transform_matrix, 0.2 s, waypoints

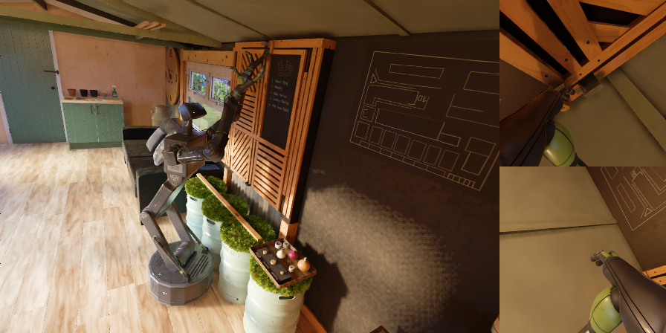R 423 -141 1769, -13 -7 99, 99 -1 13, 96, tips 15 -36 106, 21 130 107, 4 130 108, -13 131 104, -30 123 86. L 288 525 1886, -14 -8 99, -70 -70 -15, 96, tips 15 36 106, 21 -130 107, 4 -130 108, -13 -130 104, -31 -125 83. Base. Camera 801 -1462 1761, -21 91 -37, 96 26 11
right matrix: 0.003 0.992 -0.130 0.423 -0.998 -0.006 -0.066 -0.141 -0.066 0.130 0.989 1.769; gripper: 0.096; thumb: 0.015 -0.036 0.106; index: 0.021 0.130 0.107; middle: 0.004 0.130 0.108; ring: -0.013 0.131 0.104; little: -0.030 0.123 0.086
left matrix: -0.702 -0.699 -0.136 0.288 0.711 -0.698 -0.082 0.525 -0.037 -0.155 0.987 1.886; gripper: 0.096; thumb: 0.015 0.036 0.106; index: 0.021 -0.130 0.107; middle: 0.004 -0.130 0.108; ring: -0.013 -0.130 0.104; little: -0.031 -0.125 0.083
base: 0.000 0.000 0.000

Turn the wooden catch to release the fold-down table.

right matrix: 0.018 0.991 -0.136 0.422 -0.997 0.008 -0.071 -0.141 -0.069 0.137 0.988 1.770; thumb: 0.016 -0.036 0.107; index: 0.021 0.129 0.107; little: -0.031 0.124 0.084
left matrix: -0.702 -0.699 -0.135 0.304 0.711 -0.698 -0.084 0.531 -0.036 -0.155 0.987 1.888; ring: -0.013 -0.131 0.104; little: -0.031 -0.125 0.084
